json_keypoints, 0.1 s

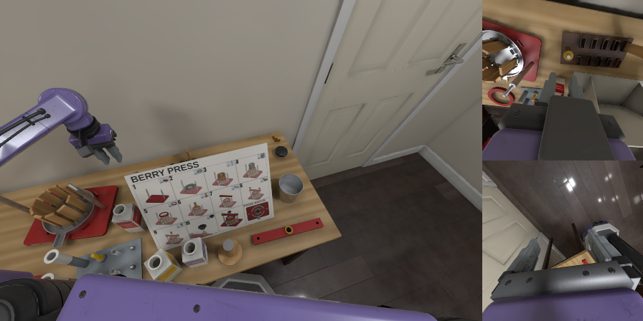R 450 -670 354, 0 0 -100, -100 6 0, 94. L 452 459 217, -1 0 -100, 35 -94 0, 28. Base. Head 6 54. Camera 122 7 722, 58 6 -81, 10 -100 0
{"right": {"points": [450.1, -670.0, 473.7, 507.0, -672.8, 353.7, 393.1, -666.4, 353.8]}, "left": {"points": [452.8, 458.8, 336.8, 460.0, 436.3, 216.8, 443.5, 481.1, 216.9]}, "base": [0.0, 0.0, 0.000], "head": [0.098, 0.948]}

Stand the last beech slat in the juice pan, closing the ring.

{"right": {"points": [450.3, -670.2, 473.5, 507.1, -673.0, 353.4, 393.3, -666.5, 353.6]}, "left": {"points": [499.2, 396.0, 309.8, 508.1, 373.8, 189.7, 490.1, 418.1, 189.8]}}
